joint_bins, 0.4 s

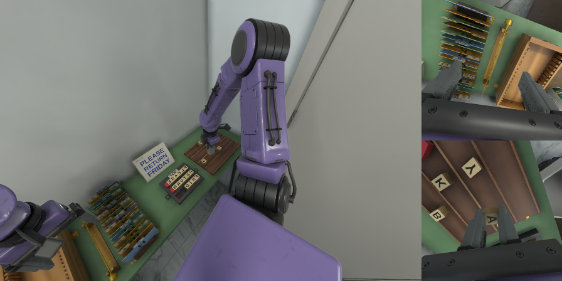R joints 158 27 -33 120 -12 -32 -77, 350 -474 64, 0 -1 -100, -89 45 0, 23. L joints 152 12 41 110 -13 -69 71, 420 59 212, 0 0 -100, 0 100 0, 94. Torso joints 706. Base. Head -58 46. Camera 93 -68 633, 37 -59 -72, -85 -53 0

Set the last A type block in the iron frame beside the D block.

117 90 143 150 186 145 216 35 128 128 128 128 128 128 128 255 128 128 128 128 128 128
